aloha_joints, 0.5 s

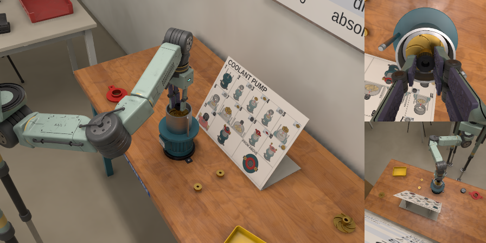R joints 50 103 -74 89 -77 105 -166, 752 -40 976, 0 0 -100, -48 88 0, 24. Torso joints 612. Base. Camera 390 -959 1809, 28 68 -68, 93 -38 0
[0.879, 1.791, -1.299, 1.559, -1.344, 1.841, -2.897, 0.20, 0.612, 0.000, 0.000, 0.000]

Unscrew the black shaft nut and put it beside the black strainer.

[0.904, 1.894, -1.403, 1.560, -1.241, 1.736, -2.143, 0.33, 0.613, 0.000, 0.000, 0.000]
